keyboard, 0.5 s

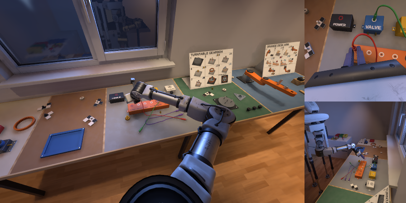R -140 539 578, -36 78 52, 83 0 56, 11. Base. Head 10 44. Camera 1410, 0 70 72, 100 0 0

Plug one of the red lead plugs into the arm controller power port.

> f22 w3 x11
